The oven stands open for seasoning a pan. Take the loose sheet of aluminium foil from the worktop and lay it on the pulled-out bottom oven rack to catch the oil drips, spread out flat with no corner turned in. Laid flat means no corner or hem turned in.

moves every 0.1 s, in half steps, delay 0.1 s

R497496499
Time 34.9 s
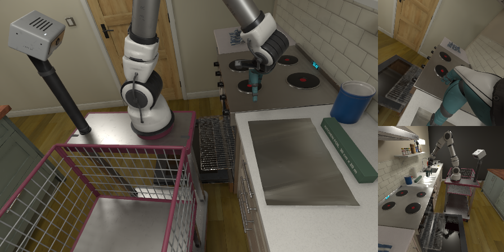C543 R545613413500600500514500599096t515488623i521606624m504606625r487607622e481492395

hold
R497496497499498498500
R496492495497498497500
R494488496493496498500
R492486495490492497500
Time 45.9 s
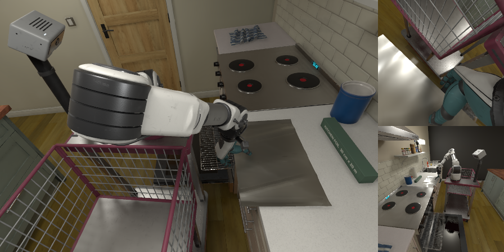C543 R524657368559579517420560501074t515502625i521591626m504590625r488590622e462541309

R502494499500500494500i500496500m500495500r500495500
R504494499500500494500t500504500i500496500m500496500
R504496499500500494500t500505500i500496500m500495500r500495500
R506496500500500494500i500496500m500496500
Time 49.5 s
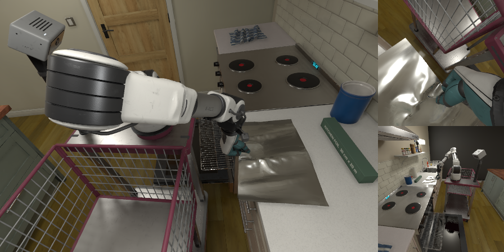C543 R530648368569570517429570501000t514540625i521548625m503548626r488547622e456536311

hold
hold
R498488501
R498478501
R498462501500500504500
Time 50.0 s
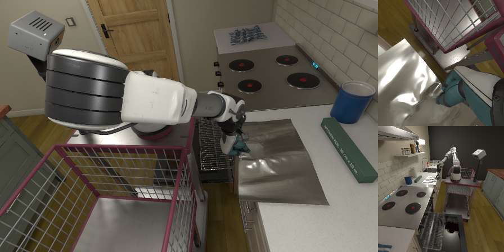C543 R530647368569570517429570501000t514540625i521548625m503548626r488547622e455535312

R498444501500500506500
R497426503500500506500
R496414506500500506500
R497404510498502507500
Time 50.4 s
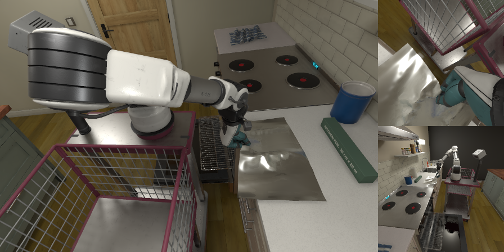C543 R529634369566573516426567501000t514540625i521548625m503548626r488547622e449527317

R499398513498502507500
R501398519500500506500
R500394523500500506500
R500396523498502505500
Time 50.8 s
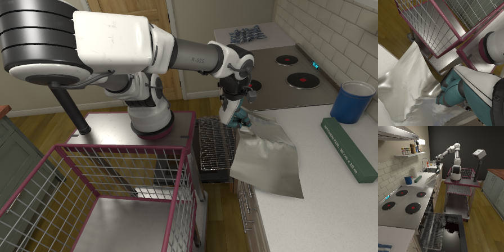C543 R529613372562577515422563501000t514540625i521548625m503548626r488547622e443520323

R498394529498502505500
R494400536500502504500
R490404548499502503500
R483416562497504503500
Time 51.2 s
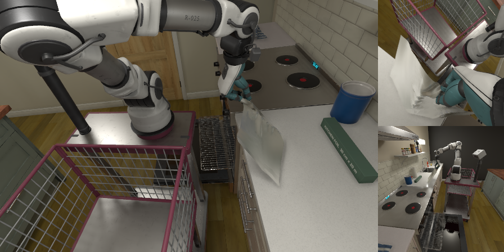C543 R528591380559580513420560501000t514540625i521548625m503548626r488547622e440513330

R477430575
R470448586499502503500
R465464594498502501500
R462480598500504500500
